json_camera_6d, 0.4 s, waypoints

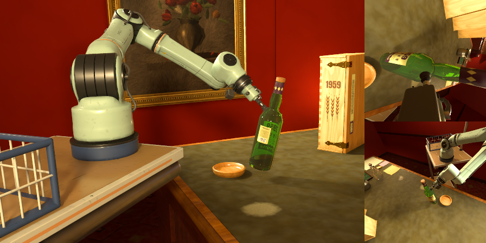R 274 -38 1190, 64 73 -21, 58 -65 -49, 0. Camera 441, -5 -98 -19
{"arm": {"position": [0.274, -0.038, 1.190], "rotation": [0.500, -0.196, 0.843, 0.579, -0.649, -0.494], "gripper": 0.000}}

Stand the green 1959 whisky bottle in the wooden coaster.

{"arm": {"position": [0.209, -0.048, 1.227], "rotation": [0.500, -0.195, 0.844, 0.578, -0.651, -0.493], "gripper": 0.000}}
